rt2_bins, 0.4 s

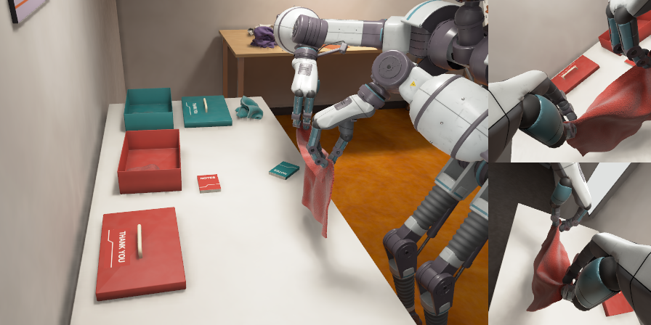R 595 -25 300, -1 0 -100, 58 82 -1, 0, tips 24 50 152, 29 71 154, 6 67 153. L 623 168 286, 1 -1 -100, -96 27 -1, 1, tips 21 -50 152, 30 -71 154, 6 -71 154. Base. Camera 1150 1022 789, -30 -83 -47, -94 33 2

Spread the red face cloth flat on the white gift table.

0 128 128 128 128 128 128 255 128 128 128 128 128 128 128 128 128 128 128 128 128 128 128 255 128 128 128 128 128 128 128 128 128 128 128 128
